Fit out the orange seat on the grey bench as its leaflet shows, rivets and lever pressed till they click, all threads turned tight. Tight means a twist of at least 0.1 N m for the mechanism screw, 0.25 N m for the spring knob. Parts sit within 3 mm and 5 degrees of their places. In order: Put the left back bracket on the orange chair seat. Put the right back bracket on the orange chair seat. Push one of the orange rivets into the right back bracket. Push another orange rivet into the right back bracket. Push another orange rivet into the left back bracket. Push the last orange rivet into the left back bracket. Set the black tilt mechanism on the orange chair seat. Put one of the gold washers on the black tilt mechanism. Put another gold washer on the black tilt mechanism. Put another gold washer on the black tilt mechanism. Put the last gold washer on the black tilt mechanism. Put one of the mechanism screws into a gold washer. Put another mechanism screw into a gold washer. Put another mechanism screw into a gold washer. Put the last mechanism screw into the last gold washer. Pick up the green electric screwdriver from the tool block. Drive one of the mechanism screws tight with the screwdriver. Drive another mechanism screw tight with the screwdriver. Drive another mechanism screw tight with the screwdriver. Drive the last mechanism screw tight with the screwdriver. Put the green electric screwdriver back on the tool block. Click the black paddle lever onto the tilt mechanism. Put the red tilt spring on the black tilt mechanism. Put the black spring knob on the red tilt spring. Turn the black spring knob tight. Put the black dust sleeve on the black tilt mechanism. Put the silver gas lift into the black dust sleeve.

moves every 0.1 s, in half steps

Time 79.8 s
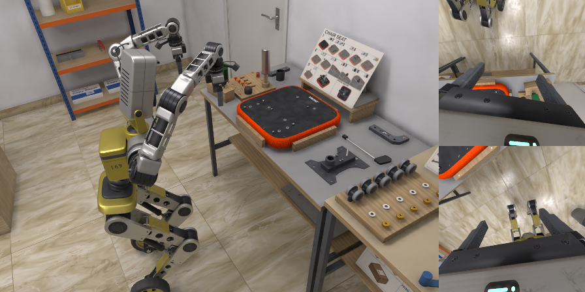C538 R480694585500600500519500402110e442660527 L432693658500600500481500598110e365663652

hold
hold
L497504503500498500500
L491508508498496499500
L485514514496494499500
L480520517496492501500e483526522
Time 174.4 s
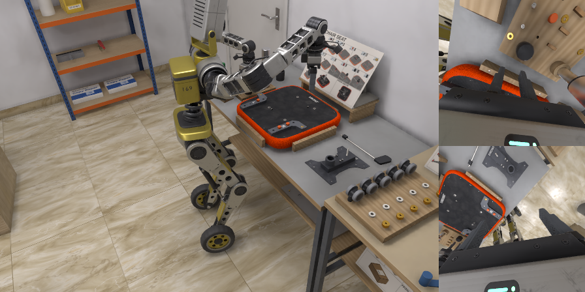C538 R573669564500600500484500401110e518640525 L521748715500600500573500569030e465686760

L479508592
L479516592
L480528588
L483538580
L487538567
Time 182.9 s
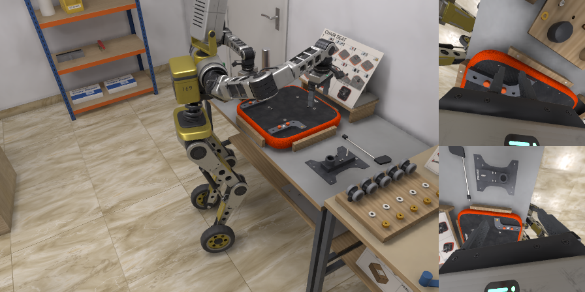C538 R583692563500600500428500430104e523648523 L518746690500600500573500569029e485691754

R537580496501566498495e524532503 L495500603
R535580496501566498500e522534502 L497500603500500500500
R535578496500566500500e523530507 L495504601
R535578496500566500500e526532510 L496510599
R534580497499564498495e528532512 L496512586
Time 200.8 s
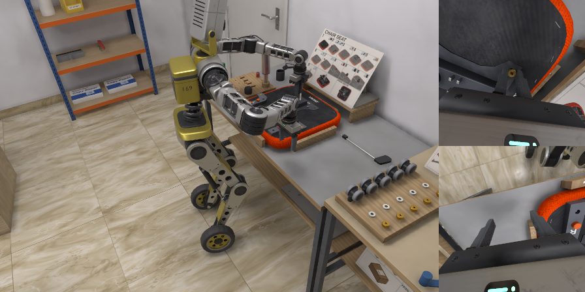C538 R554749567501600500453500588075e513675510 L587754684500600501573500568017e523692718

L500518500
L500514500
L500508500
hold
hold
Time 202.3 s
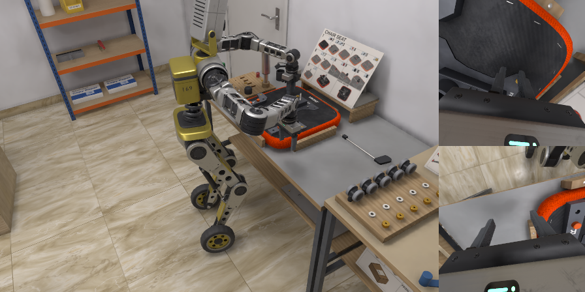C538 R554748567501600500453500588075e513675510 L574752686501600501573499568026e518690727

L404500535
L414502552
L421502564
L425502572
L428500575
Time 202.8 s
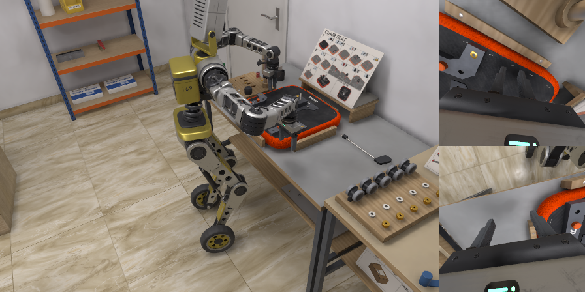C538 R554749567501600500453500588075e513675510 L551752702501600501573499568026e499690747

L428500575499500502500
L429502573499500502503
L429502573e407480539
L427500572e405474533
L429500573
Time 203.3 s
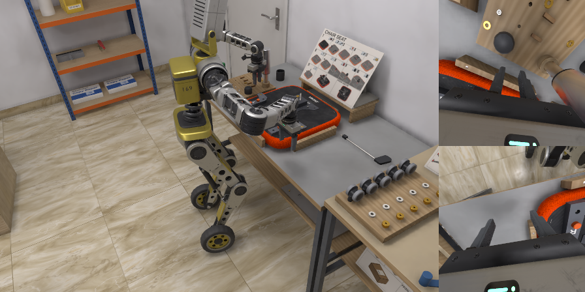C538 R554749567501600500453500588075e513675510 L531752722500600500573499568029e474686759

L431502573
L440510578
L452520584
L470532589
L483538587
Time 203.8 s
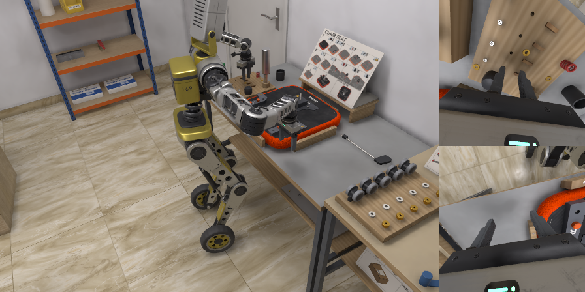C538 R554748567501600500453500588075e513675510 L518758745500600500573500568029e452681761

L492534571500500500500
L496526549
L498514527
hold
hold
hold
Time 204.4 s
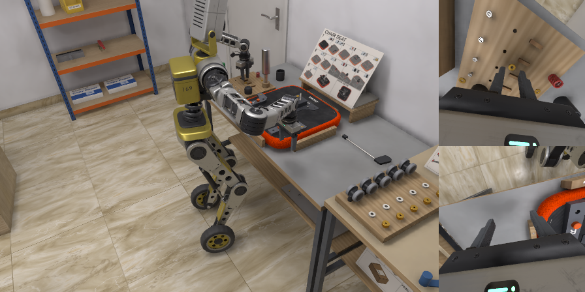C538 R554748567501600500453500588075e513675510 L518762754500600500573500568029e450681761

hold
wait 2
L501518498500500500497
L502536499500500500496
L502536501
L500528500
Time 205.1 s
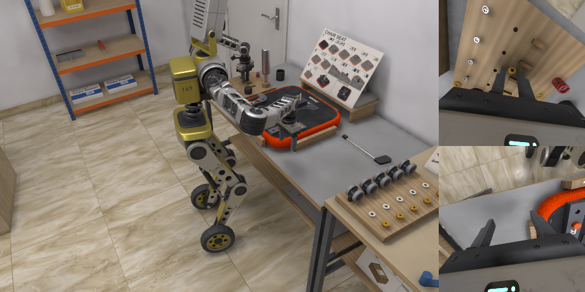C538 R554749567501600500453500588075e513675510 L518768753500600500573500568025e453683761

L500516500
hold
L500500500
hold
L500500500500500500475
hold
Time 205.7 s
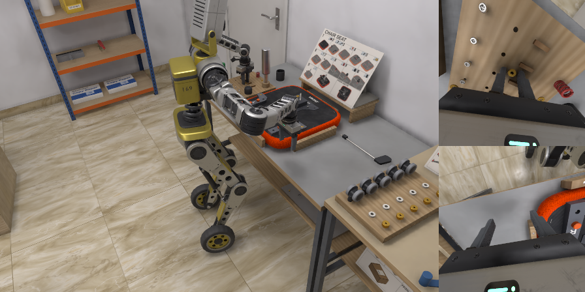C538 R554748567501600500453500588075e513675510 L518770753500600500573500568020e453683761

hold
hold
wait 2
L501480498
L502458492
L507444469
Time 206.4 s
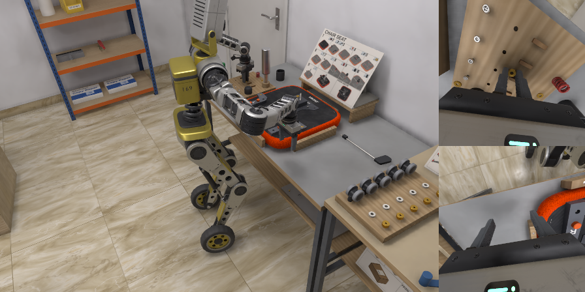C538 R554748567501600500453500588075e513675510 L518766753500600500573500568017e452682761

L516438446
L520440431
L522444423
L524456417
L526468412e559500498
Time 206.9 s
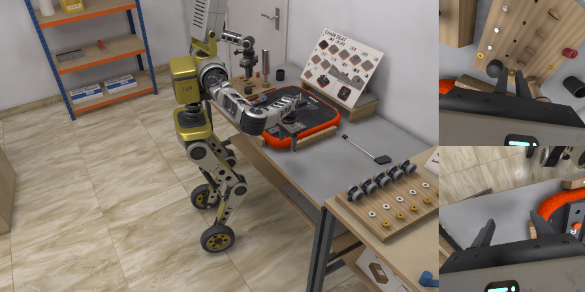C538 R554748567501600500453500588075e513675510 L524750734500600501573499568017e458683761

L525482407e568502495
L528494406e574514490
L528500406
L528500406
L526500403
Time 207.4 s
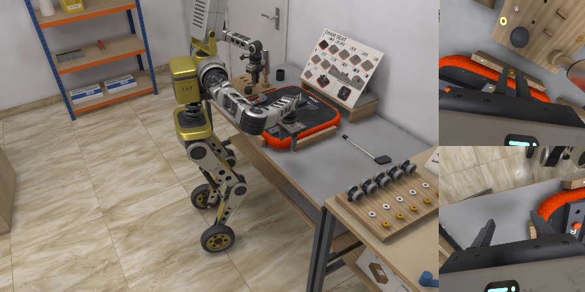C538 R554748567501600500453500588075e513675510 L531748708500600500573500568017e479686757

L526500403
L528500406e586512456
L528502406e584512449
L528500404e581510443
L528500404
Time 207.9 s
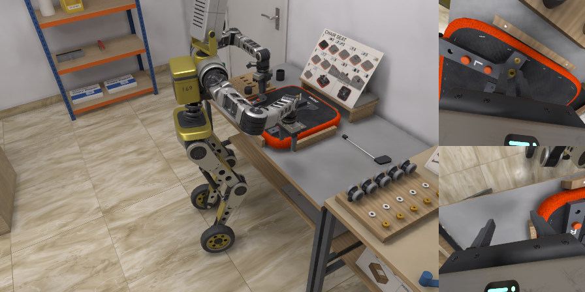C538 R554749567501600500453500588075e513675510 L539748681500600500573500568017e503690744

L527500408
L525502414
L519512437
L510520465
L504514487
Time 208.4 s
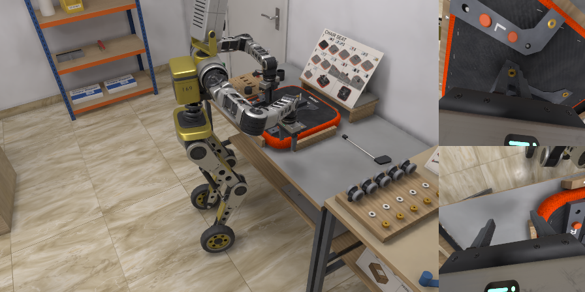C538 R554749567501600500453500588075e513675510 L544750662500600500573500568017e517694729

L501504496
hold
hold
hold
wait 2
L500512500
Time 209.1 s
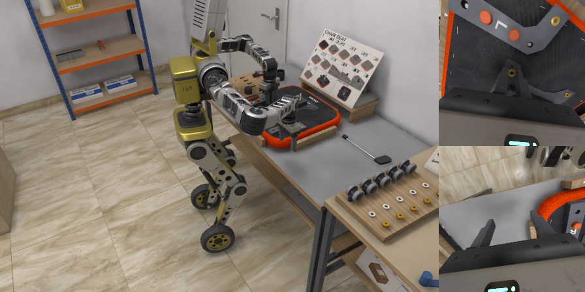C538 R554748567501600500453500588075e513675510 L544751662500600500573500568017e517694729

L500524500
L500528500
L500524500
L500518500
L500512500
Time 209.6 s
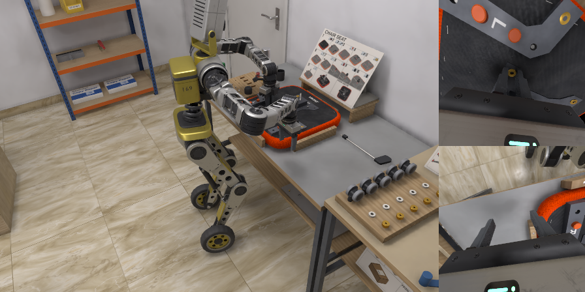C538 R554748567501600500453500588075e513675510 L544757662500600500573500568017e516697728

L500506500
hold
hold
L500502500500500500510
L500502500500500500509
hold
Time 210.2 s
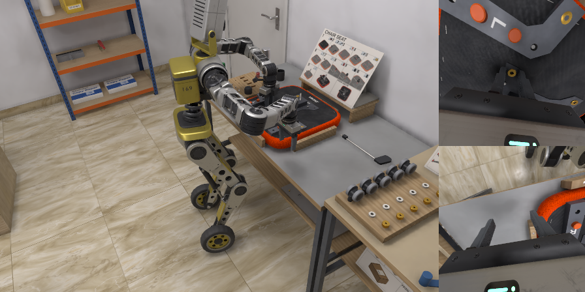C538 R554748567501600500453500588075e513675510 L544758662500600500573500568026e516697728

hold
L499490502
L498470506
L490456526501502498500
L474458559499504498500
L465462584498506499500e440468578
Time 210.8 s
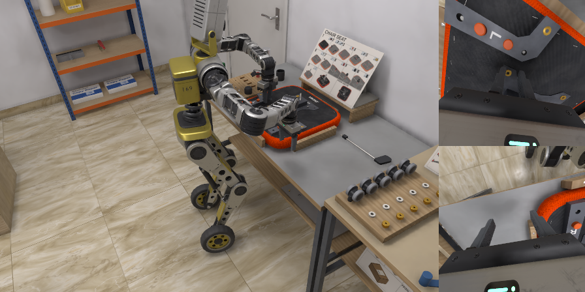C538 R554749567501600500453500588075e513675510 L542750668501600500574499567026e512693735

L461466591498508499500e427466579
L461466591498508499500
L461466591498508499500
L463466591498508499500
L463466591498508499500
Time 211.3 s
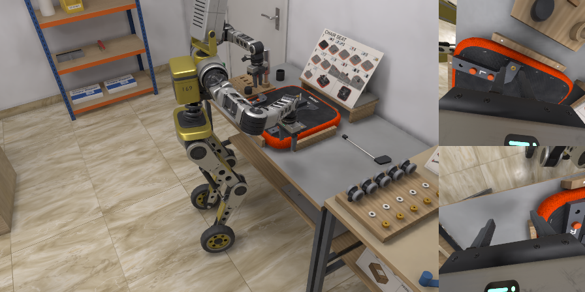C538 R554749567501600500453500588075e513675510 L531740693502600497579500561026e488685754

L463468591498508499500
L465470592498508499500
L470474595498508499500
L479482600498508499500
L489490603498508499503
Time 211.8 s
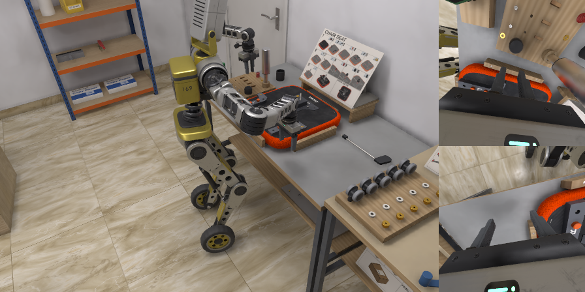C538 R554749567501600500453500588075e513675510 L522733720504600495584500555026e459680761

L497496603500506500500
L501502604500508500500
L503504605498508499500
L512516595499508498500
L529538577499510498500
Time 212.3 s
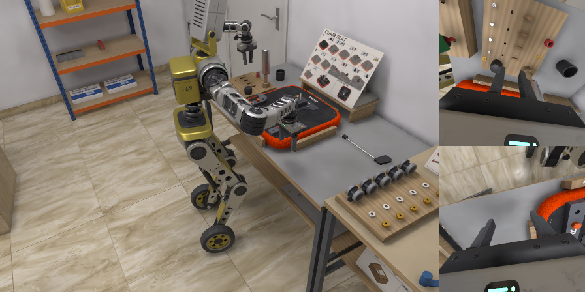C538 R554748567501600500453500588075e513675510 L523734748504600492587500549029e449678761

L546560555498510499500
L559576532499508498500
L564584517499508498500e567522499
L564584510501508498500e573522494
L558570509501506498500
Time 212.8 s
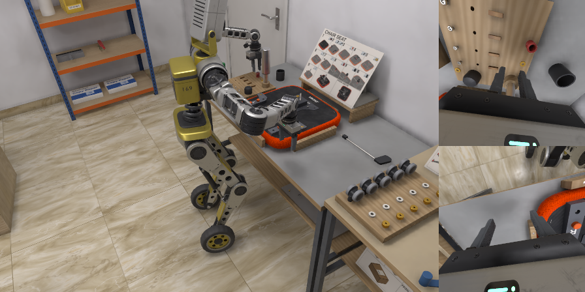C538 R554749567501600500453500588075e513675510 L538754757504599489591500542029e465684761

L544556505498506499500
L529536502
L513516500
L502504499502500499500
L501500498
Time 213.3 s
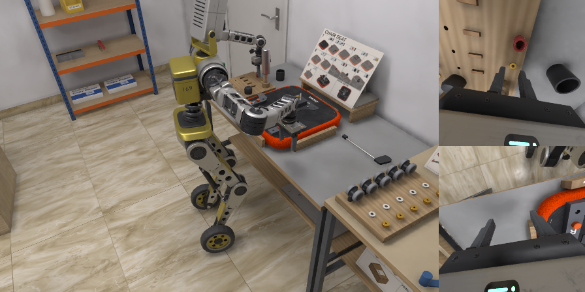C538 R554748567501600500453500588075e513675510 L544762758504599489592500539029e473687759

hold
hold
hold
hold
L502518499500500500497
L505536497500500500496
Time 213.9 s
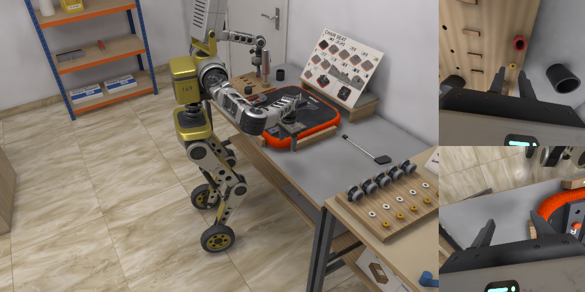C538 R554748567501600500453500588075e513675510 L545763758505599489592500539027e473688759

L506538495
L503530497
L501516498
hold
hold
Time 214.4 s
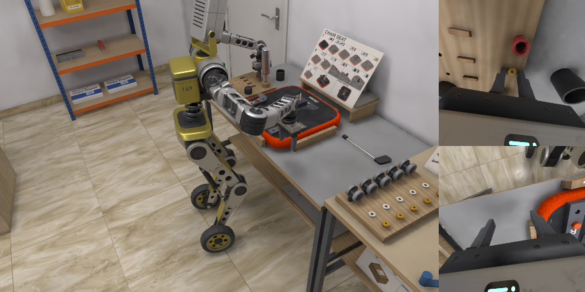C538 R554748567501600500453500588075e513675510 L545770757505599489592500539025e475690758

L500500500498500499475
hold
hold
L500500500
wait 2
L500478500
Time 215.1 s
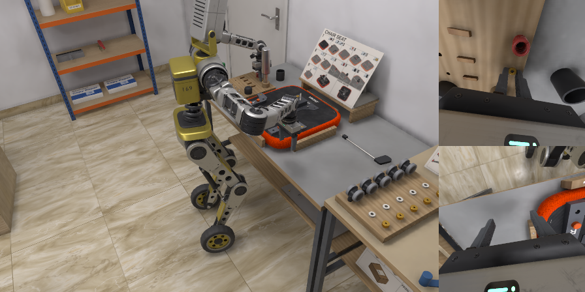C538 R554749567501600500453500588075e513675510 L545770757505599488592500539016e475690758

L500452500
L502426501
L502410499
L500400500
L500398500500500500500
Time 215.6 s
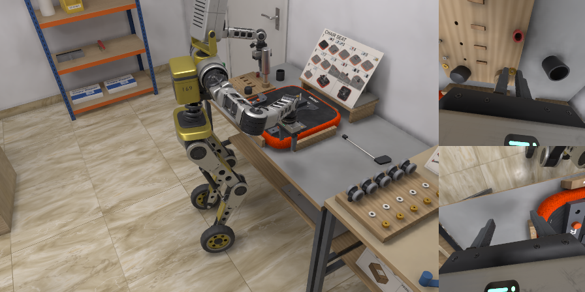C538 R554749567501600500453500588075e513675510 L546749757505599489592500539016e471684760

L500398500
L500398500e501470502
L500398500e506468502
L501398498
L501400496
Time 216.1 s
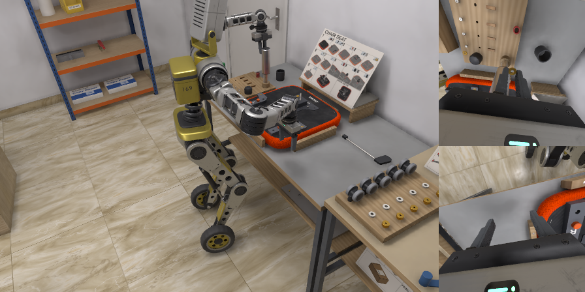C538 R554749567501600500453500588075e513675510 L546721757505599489592499539016e471677760

L501404488
L504422459
L508446429
L511474412
L512492401e525494493
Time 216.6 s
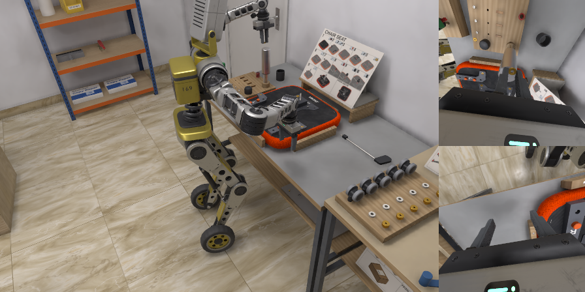C538 R554749567501600500453500588075e513675510 L547702744505599489592499539016e477672758

Re498506499 L511502397e532490491
L513502398
L513500398
L513500400
L511500399
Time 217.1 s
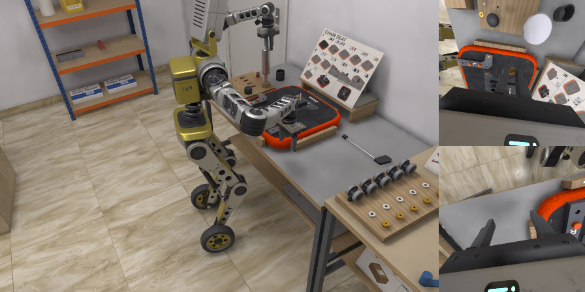C538 R554748567501600500453500588075e513676510 L551703716505599489592500539016e488671754

L511500397e555486470
L513500398
L513500398
L511500399
L513500400
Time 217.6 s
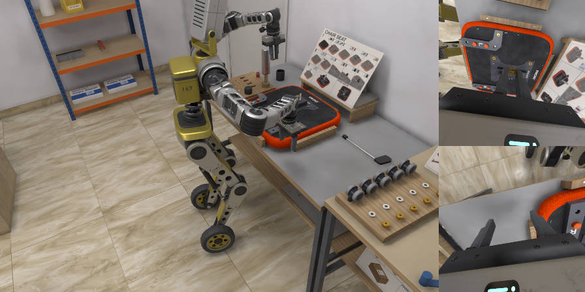C538 R554749567501600500453500588075e513676510 L554703687505599489592500539016e504668744

L513506400
L512518401e552494444
L512538410
L509554419
L509568428
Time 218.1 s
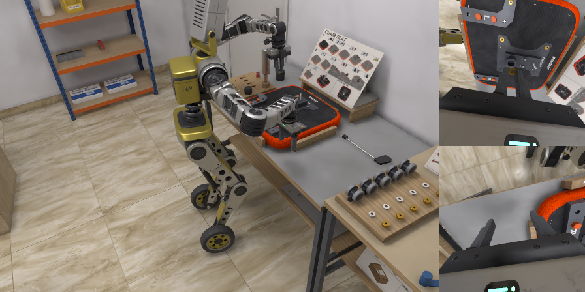C538 R554749567501600500453500588075e513676510 L557710661505599489592500539016e518669729

L510574432
L509578434
L507578433
L506578435e524532447
L508576436
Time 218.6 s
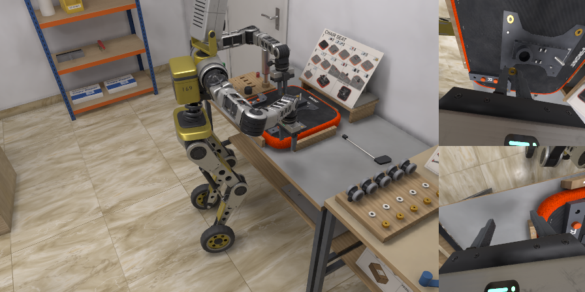C538 R554748567501600500453500588075e513676510 L559732643504599489592500539016e526679715

L508576436
L508574438
L505562456
L502548478
L502526492
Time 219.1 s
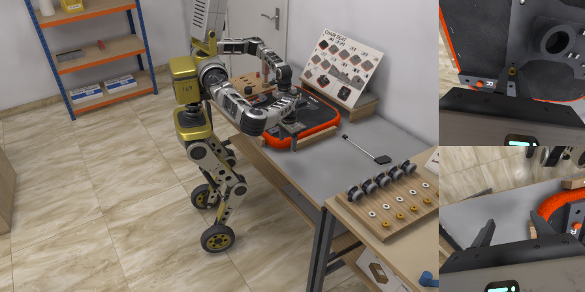C538 R554749567501600500453500588075e513676510 L561750629505599488592500539016e529688702

hold
hold
hold
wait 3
L501512498
L502524499
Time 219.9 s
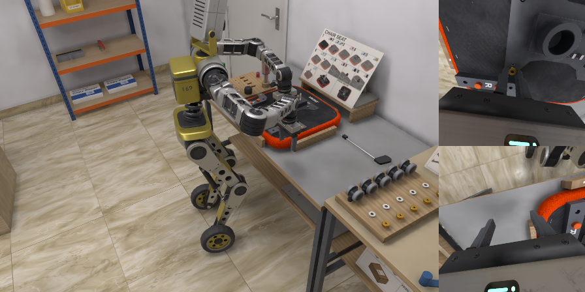C538 R554748567501600500453500588075e513676510 L561752629505599488592500539016e529690701

L502528499
L502524499
L501518498
L501514498
hold
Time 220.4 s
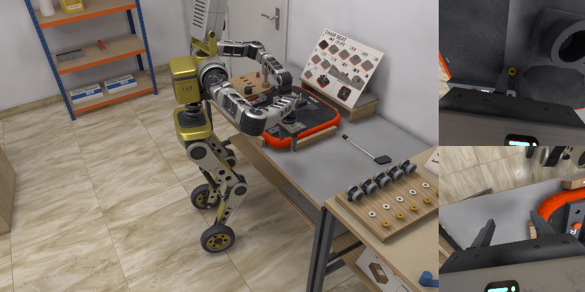C538 R554748567501600500453500588075e513676510 L562758629505599488592500539016e529693700

hold
L500502500500500500510
hold
hold
hold
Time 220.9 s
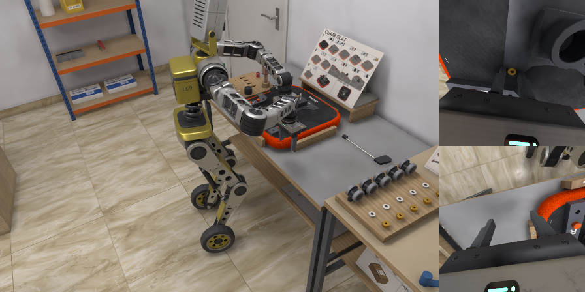C538 R554749567501600500453500588075e513676510 L562758629505599488592500539026e529693700

R499498502500500500495 L498500499
R499490512 L498482501e503484505
R498478527500500500489 L493462508
R500464544 L477448529
R498454558500500500487 L461442549502500501500
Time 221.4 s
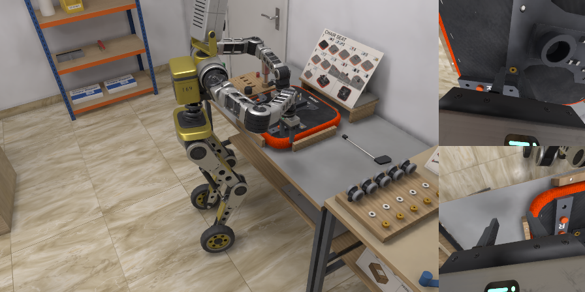C538 R554743574501600500453500588047e516674512 L558749633505599489592500539026e529688704

R497448566 L452442559504500501500
R497446566500500500489 L448444562
R498448564e549460539 L448444564503500503500
R498452562500500500494 L448442564
R498462549 L448442564
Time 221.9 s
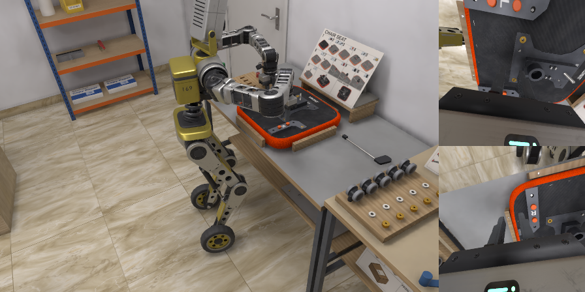C538 R553729591501600500453501588029e530665522 L544733650504599491592499539026e522680723

R499474533 L446444563503500503500
R499486516 L446444563e458464557
L448442564504500501500e452460557
L448442564503500503500
L446442563503500503500
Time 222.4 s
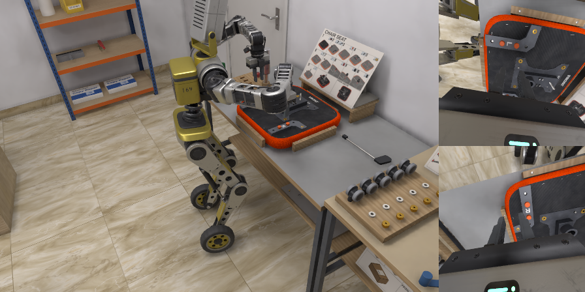C538 R553726595501600500453501588029e533663526 L531719666504600493592499539026e510671739

L446442563
L448444564503500503500
L448444564
L448442564503500503500
L447444566
